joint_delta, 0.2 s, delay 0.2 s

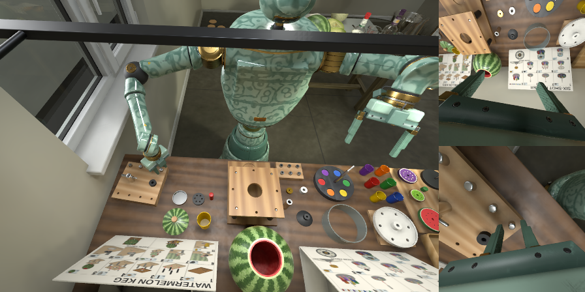R joints 62 77 -82 98 -123 78 127, 394 -463 57, 0 0 -100, -81 59 0, 36. L joints 110 62 -75 118 124 -106 71, 472 249 421, 47 -16 -87, 34 94 1, 110. Torso joints 361. Base. Camera 810 -176 877, -56 -2 -83, -5 100 1

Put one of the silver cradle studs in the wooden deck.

R490492499489500484505500 B500500500
